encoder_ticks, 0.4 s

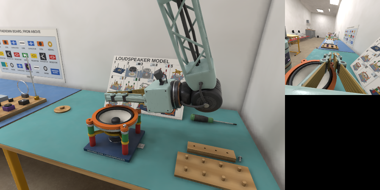R joints 49 55 97 45 100 -160, 593 -289 154, 7 98 -18, 100 -7 0, 9. Torso joints 19. Camera 96 -565 375, 89 27 -36, 30 -95 2
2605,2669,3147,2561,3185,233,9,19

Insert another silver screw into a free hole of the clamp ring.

2605,2671,3148,2559,3180,231,0,19
